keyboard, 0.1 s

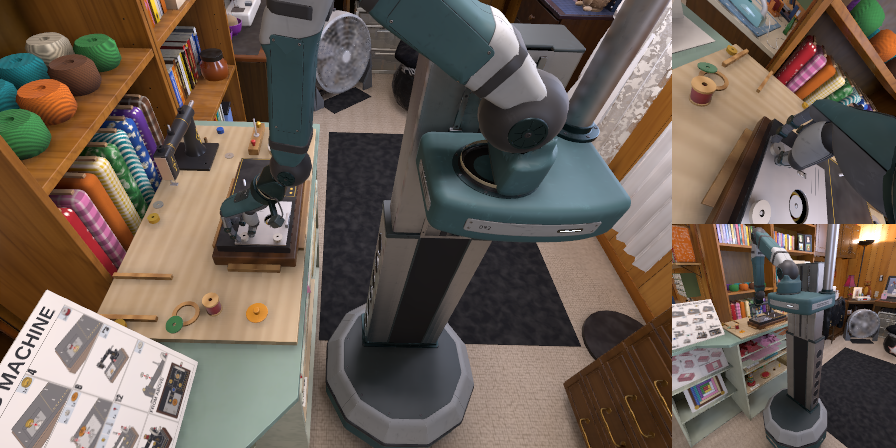R -192 641 528, -2 100 0, -99 -2 17, 1, tips 6 36 125, 25 59 126, 6 45 69. Base. Camera 1606, 2 75 66, 100 -2 0

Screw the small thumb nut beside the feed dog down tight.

> x1
